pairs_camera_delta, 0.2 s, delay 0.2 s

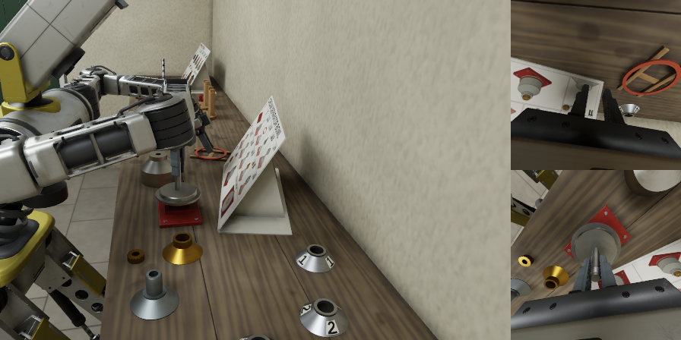R -205 -1 1036, -6 91 41, 27 -38 89, 16. L -156 -76 1319, 41 81 42, -10 -41 91, 26. Base. Camera 561, 6 -91 -41

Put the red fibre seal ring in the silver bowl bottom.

R: position x=-1 y=+18 z=+8 rotation rx=+0.0 ry=+0.8 rz=+0.4 grip=-15 | L: position x=+13 y=-13 z=+65 rotation rx=+1.4 ry=-10.4 rz=-6.6 | base forward=+0 left=+0 turn_left=+0.0
